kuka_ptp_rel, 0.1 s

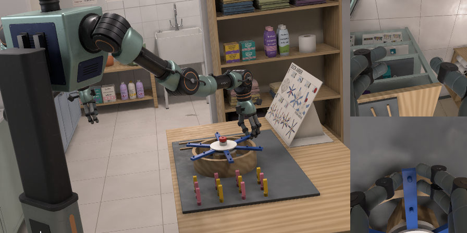R joints 41 14 42 6 -82 100, 612 -395 96, 3 -8 -100, -33 -94 7, 16, tips 0 -16 145, 12 17 147, -12 17 147. L joints -7 14 123 14 -101 -137, 417 278 175, 25 0 -97, 79 58 20, 54, tips 0 36 145, 12 -35 147, -12 -35 146. Torso joints 937. Base. Camera -1019 -1294 789, 75 59 -30, 58 -81 -12

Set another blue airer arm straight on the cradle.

R: PTP_REL {A1 -0.20, A2 0.05, A3 0.73, A4 0.06, A5 -0.52, A6 0.06}
R: GRIP(22.2)
R: SET_thumb({thumb_x 0.0, thumb_y -1.7, thumb_z 0.0})
R: SET_index({index_x 0.0, index_y 2.0, index_z 0.0})
R: SET_middle({middle_x 0.0, middle_y 2.0, middle_z 0.1})
L: GRIP(54.8)
